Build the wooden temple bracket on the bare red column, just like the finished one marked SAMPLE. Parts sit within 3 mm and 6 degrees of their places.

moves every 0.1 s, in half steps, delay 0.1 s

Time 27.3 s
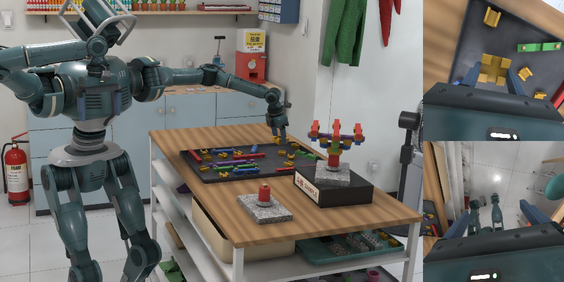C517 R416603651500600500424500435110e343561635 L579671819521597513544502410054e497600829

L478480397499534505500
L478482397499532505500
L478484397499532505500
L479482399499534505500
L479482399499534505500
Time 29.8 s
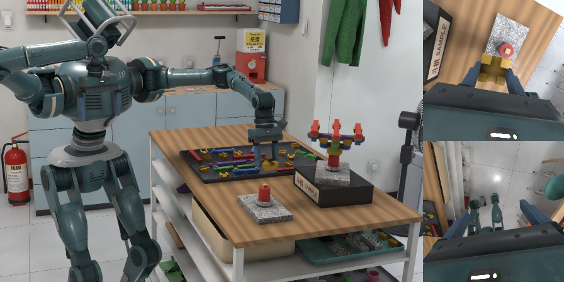C517 R416603651500600500424500435110e343561635 L550651677509597479409499459054e514588756

L490528455498512497500
L497524479
L499516494
L500508500
hold
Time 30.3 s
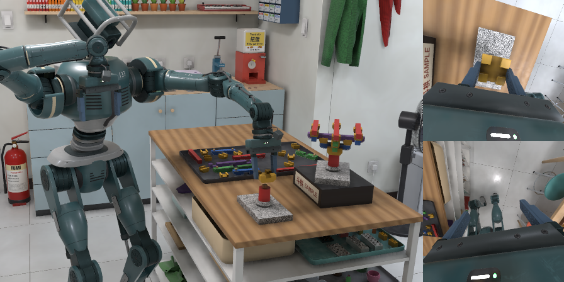C517 R416603651500600500424500435110e343561635 L547657665508597476405501469054e510593745

hold
hold
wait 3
L500504504498500501500
L502510508
L501512506
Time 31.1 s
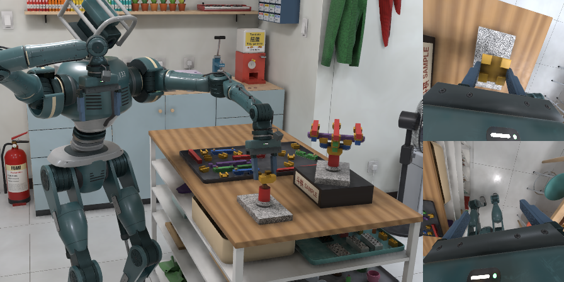C517 R416603651501600500424500435110e343561635 L548658666508597476405500469054e511594746

L501510502
L500508500
L500506500
L500506500
L500508500
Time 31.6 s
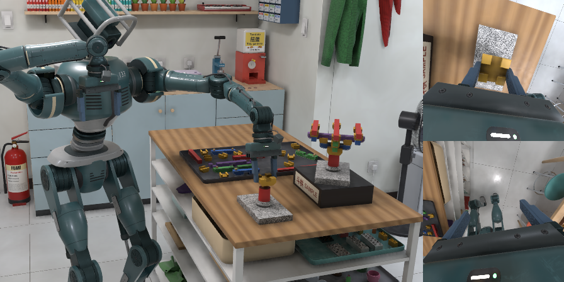C517 R416603651500600500424500435110e343561635 L548660666508597476405500469054e511595746

L500510500
L500510500
L500514500
L500516500
L500518500
Le500502496
